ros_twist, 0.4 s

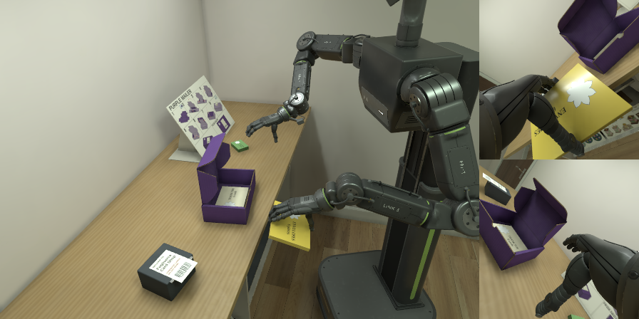R 457 -226 961, 41 7 -91, 90 16 42, 81, tips 13 -23 96, 17 101 96, 3 102 98, -11 102 95, -24 99 77. L 446 249 938, 34 -1 -94, -90 28 -33, 81, tips 14 23 97, 18 -99 98, 4 -99 100, -10 -99 98, -24 -92 83. Base. Camera 616 988 1629, -4 -85 -53, -99 9 -7

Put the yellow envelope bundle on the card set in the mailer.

right_twist: {linear: {x: 0.000, y: -0.001, z: 0.000}, angular: {x: 0.00, y: 0.00, z: 0.00}}
right_gripper: {position: 0.081}
right_thumb: {thumb_x: 0.000, thumb_y: 0.000, thumb_z: 0.000}
right_index: {index_x: 0.000, index_y: 0.000, index_z: 0.000}
right_middle: {middle_x: 0.000, middle_y: 0.000, middle_z: 0.000}
right_ring: {ring_x: 0.000, ring_y: 0.000, ring_z: 0.000}
right_little: {little_x: 0.000, little_y: 0.000, little_z: 0.000}
left_twist: {linear: {x: 0.068, y: -0.215, z: -0.020}, angular: {x: -0.01, y: 0.00, z: -0.01}}
left_gripper: {position: 0.081}
left_thumb: {thumb_x: -0.004, thumb_y: 0.000, thumb_z: 0.000}
left_index: {index_x: 0.003, index_y: 0.002, index_z: 0.000}
left_middle: {middle_x: 0.000, middle_y: 0.000, middle_z: 0.000}
left_ring: {ring_x: 0.000, ring_y: 0.000, ring_z: 0.000}
left_little: {little_x: 0.000, little_y: 0.000, little_z: 0.000}
cmd_vel: {linear: {x: 0.000, y: 0.000}, angular: {z: 0.000}}
